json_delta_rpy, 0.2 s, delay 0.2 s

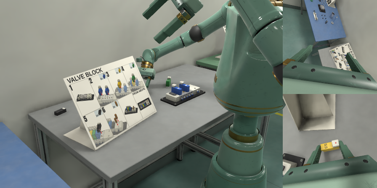R 509 -284 54, 19 67 -72, 96 -28 0, 57. L 362 423 510, 72 2 -70, 35 -87 35, 110. Base. Camera 284 1147 624, 14 -91 -38, -99 -15 0

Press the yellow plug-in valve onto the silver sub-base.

{"right": {"position": {"x": -0.3, "y": 0.2, "z": 3.7}, "grip": 0.43}}
